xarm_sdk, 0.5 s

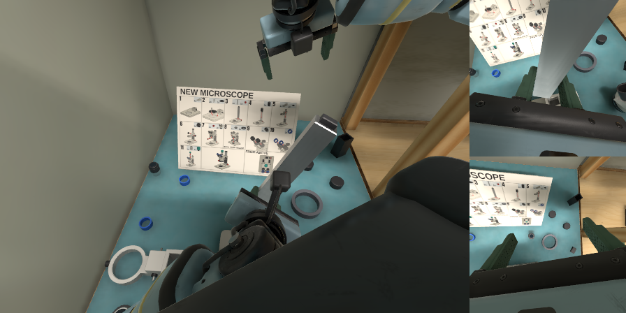R 487 -356 443, 28 -44 -85, -35 -87 34, 110. L 320 -196 261, 66 -49 -57, -73 -60 -32, 36. Base. Head -26 47. Camera 128 -35 647, 61 -30 -73, -44 -90 0
right.set_servo_cartesian([487.1, -356.3, 443.1, 158.6, -23.5, -13.0])
right.set_gripper_position(850)
left.set_servo_cartesian([320.3, -196.0, 261.1, -150.5, -49.0, -73.9])
left.set_gripper_position(276)
base.move(0.0, 0.0, 0.0)
head.move(-26.0, 47.0)

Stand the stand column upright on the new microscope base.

right.set_servo_cartesian([487.4, -356.0, 443.1, 158.5, -23.5, -13.0])
left.set_servo_cartesian([322.8, -185.4, 202.9, -166.4, -61.5, -47.3])
left.set_gripper_position(197)
base.move(-0.2, 0.0, 0.0)
